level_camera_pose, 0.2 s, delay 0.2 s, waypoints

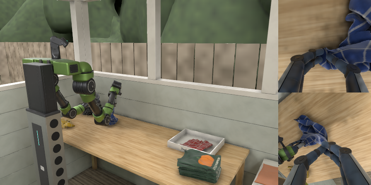R -261 649 2055, -7 99 8, 50 11 -86, 0, tips 0 -5 146, 12 1 147, -12 3 148. L -415 844 2193, 0 100 -1, 64 -1 -77, 6, tips 0 12 144, 12 -10 145, -12 -12 145. Base. Camera 1659, -1 25 97, 100 2 0
R435662764493599508550511414000t500500500i500500500m500500500 L396711798500600499564499423006t500500500i500500500m500500500 B500500500

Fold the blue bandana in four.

R435662764493599508550511414001t500510495i500492497m500490495 L396712798499600499564500423000t500494498i500502499m500503499 B500501500
